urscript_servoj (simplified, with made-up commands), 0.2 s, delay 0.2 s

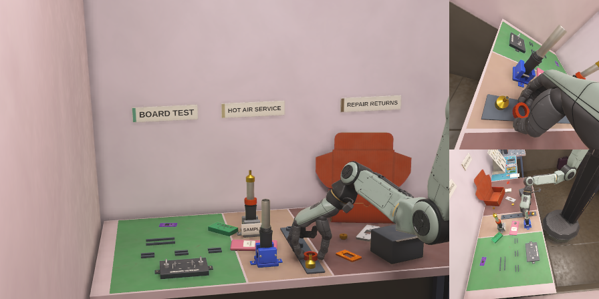R joints 9 11 87 30 -75 -55, 606 25 25, 0 0 -100, 73 69 0, 35, tips 20 26 149, 31 79 151, 8 83 150, -13 49 80. Torso joints 745. Camera -679 993 733, 85 -46 -24, -48 -88 -2
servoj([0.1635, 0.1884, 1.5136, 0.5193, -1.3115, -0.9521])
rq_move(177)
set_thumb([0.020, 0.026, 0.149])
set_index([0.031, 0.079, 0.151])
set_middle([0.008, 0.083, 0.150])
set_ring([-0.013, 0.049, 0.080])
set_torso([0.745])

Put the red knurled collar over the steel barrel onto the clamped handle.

servoj([0.1655, 0.2060, 1.5752, 0.5252, -1.4049, -0.9509])
rq_move(218)
set_thumb([0.022, 0.046, 0.144])
set_index([0.030, 0.071, 0.148])
set_middle([0.007, 0.075, 0.147])
set_ring([-0.013, 0.049, 0.074])
